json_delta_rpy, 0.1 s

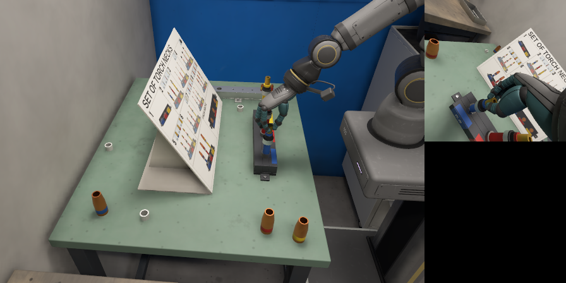R 418 86 132, -1 0 -100, 98 22 -1, 7, tips 12 29 104, 19 46 105, 5 50 105. Base. Camera 515 742 627, 6 -76 -64, -100 -7 0

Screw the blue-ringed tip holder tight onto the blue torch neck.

{"arm": {"position": {"x": 0.5, "y": 0.6, "z": 0.6}, "rotation": {"roll": 0.1, "pitch": -0.3, "yaw": -6.3}, "grip": 0.00}}
